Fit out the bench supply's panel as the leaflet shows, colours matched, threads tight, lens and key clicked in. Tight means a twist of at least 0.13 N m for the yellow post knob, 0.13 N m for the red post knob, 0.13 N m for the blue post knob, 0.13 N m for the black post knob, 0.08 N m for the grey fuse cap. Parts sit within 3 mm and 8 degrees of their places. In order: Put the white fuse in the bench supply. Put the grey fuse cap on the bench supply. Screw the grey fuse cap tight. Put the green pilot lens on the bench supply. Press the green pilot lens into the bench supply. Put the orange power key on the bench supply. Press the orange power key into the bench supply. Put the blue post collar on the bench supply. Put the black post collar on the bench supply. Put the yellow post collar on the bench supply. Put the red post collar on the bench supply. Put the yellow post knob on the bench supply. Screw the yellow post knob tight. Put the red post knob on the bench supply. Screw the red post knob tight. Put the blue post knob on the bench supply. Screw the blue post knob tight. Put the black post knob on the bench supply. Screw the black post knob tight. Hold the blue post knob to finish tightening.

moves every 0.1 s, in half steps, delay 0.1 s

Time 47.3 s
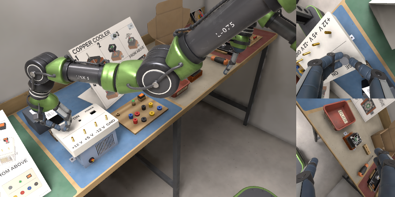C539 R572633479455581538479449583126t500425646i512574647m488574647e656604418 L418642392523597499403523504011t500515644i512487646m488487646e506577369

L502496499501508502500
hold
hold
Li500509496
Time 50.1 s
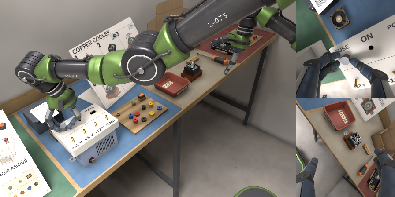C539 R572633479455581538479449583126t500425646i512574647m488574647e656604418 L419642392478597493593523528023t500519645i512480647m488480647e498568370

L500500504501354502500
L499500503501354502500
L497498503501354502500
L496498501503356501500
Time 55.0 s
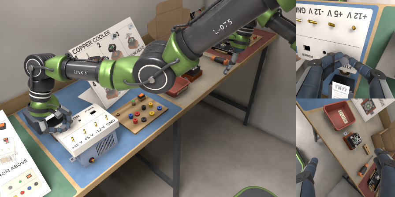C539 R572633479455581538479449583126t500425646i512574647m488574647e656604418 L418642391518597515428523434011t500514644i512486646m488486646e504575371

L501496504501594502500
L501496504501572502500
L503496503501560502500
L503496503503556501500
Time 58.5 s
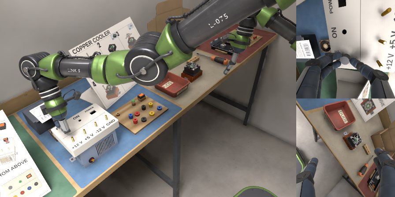C539 R572633479455581538479449583126t500425646i512574647m488574647e656604418 L419642391484597517563523426019t500518644i512482646m488482647e499569372

L507500506502360499500
L506498509502358499500
L503498507502358499500
L503500507502358499500
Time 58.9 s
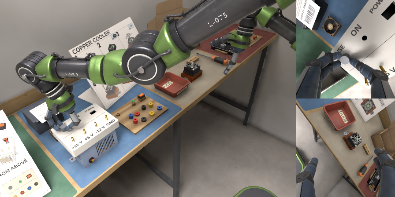C539 R572633479455581538479449583126t500425646i512574647m488574647e656604418 L419642391477597501597523490018t500518644i512482646m488482647e498568371

L501500508503358501500t500502501
L499500507503358501500
L499500507503358503500
L496500506503356503500
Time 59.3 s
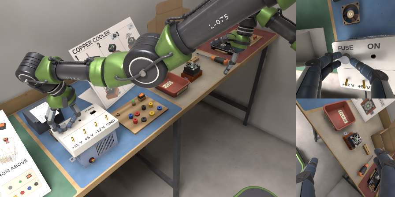C539 R572633479455581538479449583126t500425646i512574647m488574647e656604418 L419642392484597483571524566019t500518644i512482646m488482647e499571369

L496498506503364503500
L495494504503400503500t500502501
L497486503503442503500
L498472501
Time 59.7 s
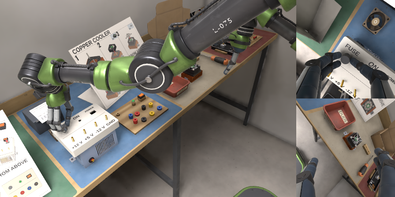C539 R572633479455581538479449583126t500425646i512574647m488574647e656604418 L419642393498597477515523596020t500519645i512482646m488482647e502574368

L504460505t500499500i500499500m500499500
L522464521503498501500t500499500m500498500
L544476545t500500501i500498500
L567490570504500500500t500501500
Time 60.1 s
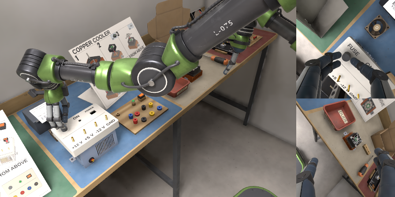C539 R572633479455581538479449583126t500425646i512574647m488574647e656604418 L420637394498598478509522597021t500519645i512482646m488481647e505576368

L583498589506498500500t500501500
L595502602508498499500
L602504608508500499500
L605508611508500499500
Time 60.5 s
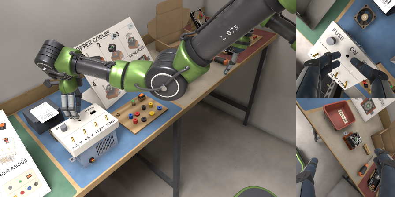C539 R572633479455581538479449583126t500425646i512574647m488574647e656604418 L430637406498598480508520598022t500520645i512480646m488481647e512582371

L606512613508500499500
L606516613508500499500
L606520613509500501500
L605526611509500501500
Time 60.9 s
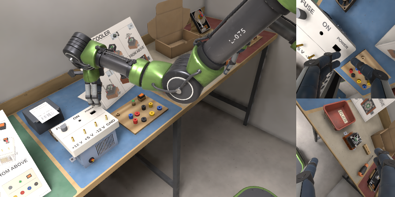C539 R572633479455581538479449583126t500425646i512574647m488574647e656604418 L446639423499599484508516598023t500520645i512480646m488481647e523588375

L602532610508498499500
L599544607508498499500
L594556600508498499500
L580568582508500499500
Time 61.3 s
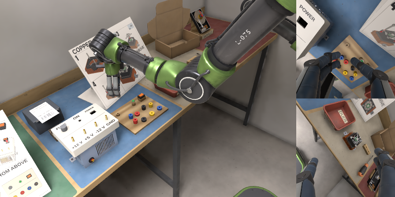C539 R572633479455581538479449583126t500425646i512574647m488574647e656604418 L462644441499599488507512599023t500520645i512480646m488481647e531592379

L561572562509500501500
L539568538509500501500
L523558521
L512538508506500500500
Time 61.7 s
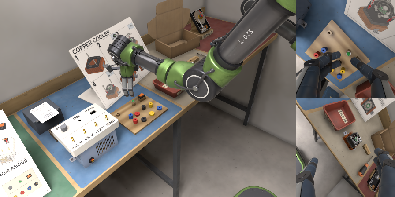C539 R572633479455581538479449583126t500425646i512574647m488574647e656604418 L473656453499600493507507599023t500520645i512480646m488481647e537593381

hold
hold
L502500499
hold
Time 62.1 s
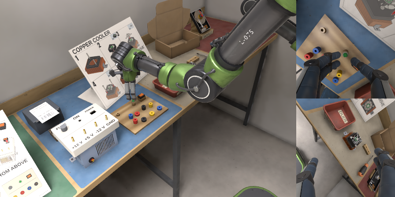C539 R572633479455581538479449583126t500425646i512574647m488574647e656604418 L474660454499600495507505600023t500520645i512480646m488481647e537594381

hold
L502506499
L500516500
L502526499
L502530499
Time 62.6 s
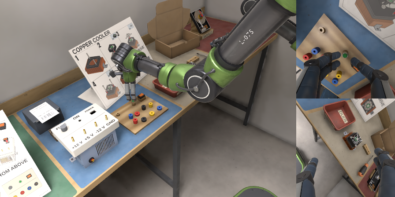C539 R572633479455581538479449583126t500425646i512574647m488574647e656604418 L474661454499600495507505600023t500520645i512480646m488481647e537594381

L502528499
L502524499
L501518497
L501512497
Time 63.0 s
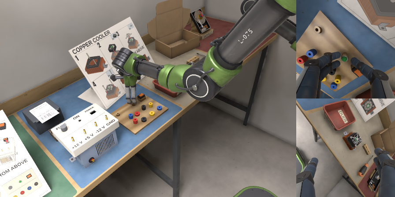C539 R572633479455581538479449583126t500425646i512574647m488574647e656604418 L474666454500600495507505600023t500520645i512480646m488481647e536593382

hold
L502502499
hold
hold
hold
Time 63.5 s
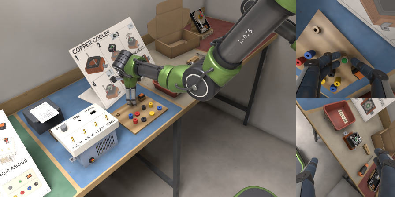C539 R572633479455581538479449583126t500425646i512574647m488574647e656604418 L474667454499600495507505600023t500520645i512480646m488481647e536593382

Lt500496500i500505500m500505500
hold
Lt500496500m500505500
Lt500496500i500505500m500505500
Lt500496500i500505500m500505500
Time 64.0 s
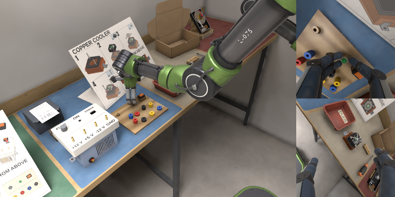C539 R572633479455581538479449583126t500425646i512574647m488574647e656604418 L474667454499600495507505600014t500516645i512485646m488485647e536593382

Lt500496500i500505500m500505500
Lt500496500i500505500m500505500
Lt500498499i500501499m500502499
Lt500495498i500504498m500504498
Lt500491495i500507496m500507496
L502492499t500490496i500508497m500508497
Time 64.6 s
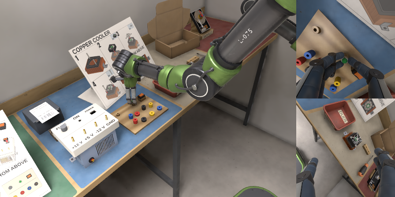C539 R572633479455581538479449583126t500425646i512574647m488574647e656604418 L474667454499600495507505600007t500513645i512489646m488489647e536593382

L502484499i500508497
L501466497
L501448497
L494428491m500507497
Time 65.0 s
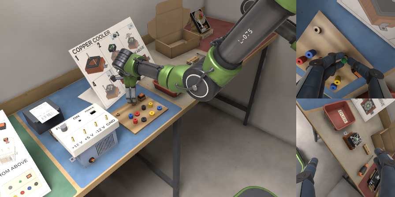C539 R572633479455581538479449583126t500425646i512574647m488574647e656604418 L474665454499600495507505600005t500512645i512489646m488490646e536593381

L486410482
L470400463
L451400438
L432412417
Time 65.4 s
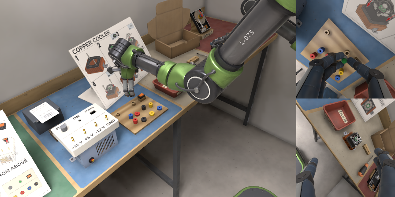C539 R572633479455581538479449583126t500425646i512574647m488574647e656604418 L472653452499600495507505600005t500512645i512489646m488490646e537594380

L419430401
L410448394
L406464389
L403474388
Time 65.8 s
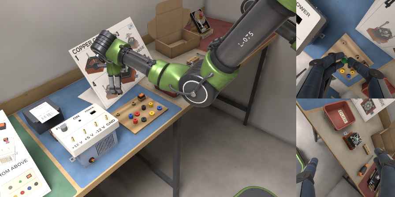C539 R572633479455581538479449583126t500425646i512574647m488574647e656604418 L460641438499600495507505600005t500512645i512489646m488490646e532593376

L404484385
L407490387
L411494391
L420496403
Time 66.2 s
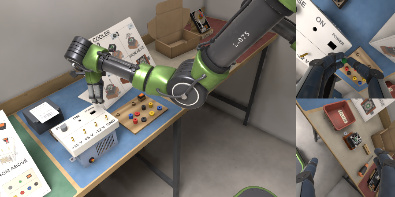C539 R572633479455581538479449583126t500425646i512574647m488574647e656604418 L443638419500600495507505600005t500512645i512489646m488490646e521589370

L432498417
L449498437
L465498456
L481498473
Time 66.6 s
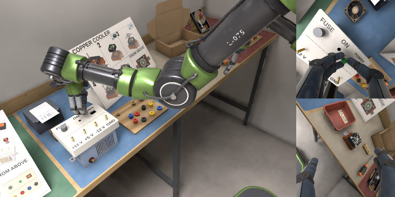C539 R572633479455581538479449583126t500425646i512574647m488574647e656604418 L433638407500600495507505600005t500512645i512489646m488490646e515585368

L490498487
L498500494
hold
hold
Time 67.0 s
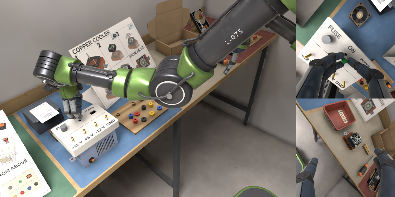C539 R572633479455581538479449583126t500425646i512574647m488574647e656604418 L430638404500600495507505600005t500512645i512489646m488490646e513584367

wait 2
L504500500496500500500
L505502502493500499500
L505504502
L504506500
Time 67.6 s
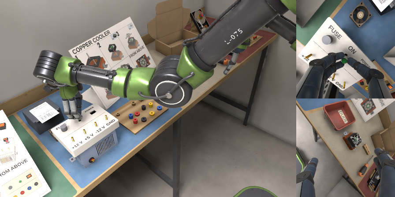C539 R572633479455581538479449583126t500425646i512574647m488574647e656604418 L430639404500600493507507600005t500512645i512489646m488490646e512584367

L503506501
L502506499
L502506499
L504506499
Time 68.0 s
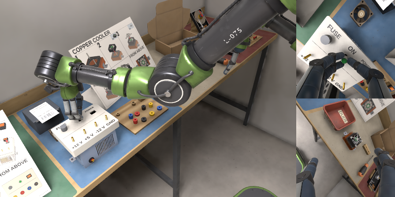C539 R572633479455581538479449583126t500425646i512574647m488574647e656604418 L430640404500600492507508599005t500512645i512489646m488490646e512583368

L504508499
L504508500
L504508500
L503506501
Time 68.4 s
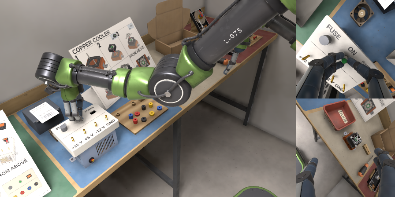C539 R572633479455581538479449583126t500425646i512574647m488574647e656604418 L430642404500600492507508599005t500512645i512489646m488490646e512583368

hold
L502500499
hold
hold
Lt500496499i500505499m500503499
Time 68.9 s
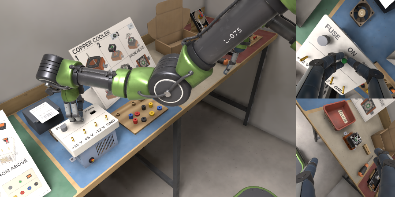C539 R572633479455581538479449583126t500425646i512574647m488574647e656604418 L430643404500600492507508599005t500512645i512489646m488490646e512583368

Lt500499500i500501500m500501500
Lt500502500i500499500m500498500
Lt500503500i500497500m500497500
Lt500504500i500496500m500496500
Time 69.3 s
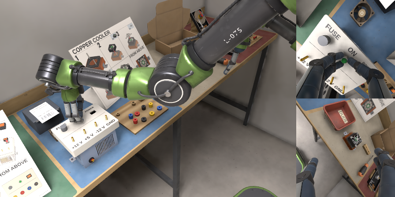C539 R572633479455581538479449583126t500425646i512574647m488574647e656604418 L430643404500600492507508599008t500513645i512487647m488489647e512583368

Lt500507501i500494500m500493500
Lt500508501i500495500m500493500
Lt500508501m500495500
Lt500507501m500498500
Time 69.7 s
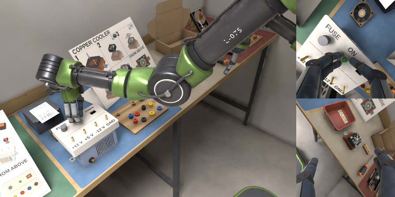C539 R572633479455581538479449583126t500425646i512574647m488574647e656604418 L430643404500600492507508599020t500519645i512482647m488482647e512583368

Lt500506501
L504492499t500505501
L504480500
L502470495
L501466487503500501500t500498500
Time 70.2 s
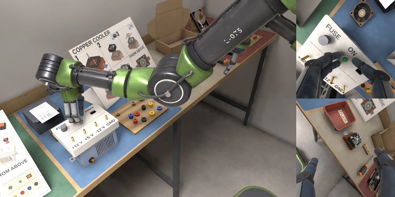C539 R572633479455581538479449583126t500425646i512574647m488574647e656604418 L430642404500600492507508599026t500524646i512481647m488481647e512583368

L501474476t500496500
L501484465504500500500
L500496468504500500500
L501504476
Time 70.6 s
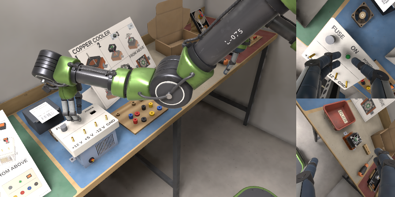C539 R572633479455581538479449583126t500425646i512574647m488574647e656604418 L430638401500600493507507599023t500521646i512481647m488481647e512584366

L502510488
L503512497
L504514499
L504516499
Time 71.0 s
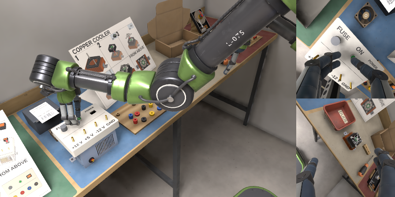C539 R572633479455581538479449583126t500425646i512574647m488574647e656604418 L429639398500600495507505600022t500520646i512481647m488481647e513584364

L504520499
L503522497
L503524497
hold
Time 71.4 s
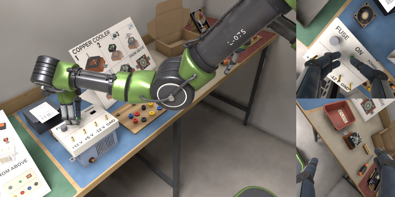C539 R573633479455581538479449583126t500425646i512574647m488574647e656604418 L429640399499600496507504600020t500518645i512481647m488481647e512584365

hold
Lt500504502
hold
Lt500505503
hold
L504514494t500514503i500493500m500493500
L504504494t500516503
